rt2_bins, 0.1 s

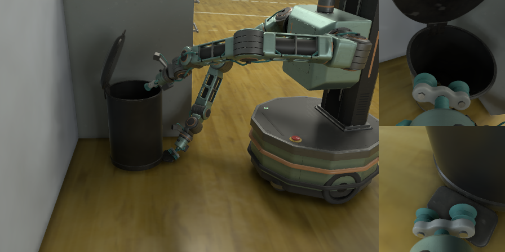R 605 -193 15, 65 38 -66, 52 -85 2, 40. L 697 -137 402, 55 -59 -59, -73 -68 -1, 40. Camera 873 1409 982, -19 -88 -44, -98 21 2

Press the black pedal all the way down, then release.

0 128 128 132 128 128 128 0 122 139 131 128 128 128 0
